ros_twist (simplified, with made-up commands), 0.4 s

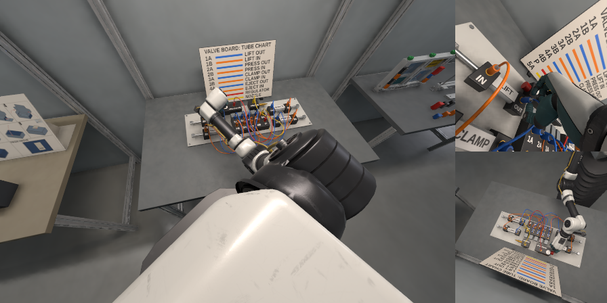R 492 -461 67, -14 -23 -96, 86 -51 0, 10, tips 18 29 107, 17 65 108, 6 43 78, -10 40 67, -21 39 60. Base. Head -45 60. Camera 40 -52 695, 35 -35 -87, -71 -71 0

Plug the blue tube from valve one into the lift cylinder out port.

twist: {linear: {x: 0.000, y: 0.001, z: 0.006}, angular: {x: 0.00, y: 0.00, z: 0.00}}
gripper: {position: 0.010}
thumb: {thumb_x: 0.000, thumb_y: 0.000, thumb_z: 0.000}
index: {index_x: 0.000, index_y: 0.000, index_z: 0.000}
middle: {middle_x: 0.000, middle_y: 0.000, middle_z: -0.006}
ring: {ring_x: 0.000, ring_y: 0.000, ring_z: 0.000}
little: {little_x: 0.000, little_y: 0.000, little_z: 0.000}
cmd_vel: {linear: {x: 0.000, y: 0.000}, angular: {z: 0.000}}
head: {pan: 0.00, tilt: 0.00}
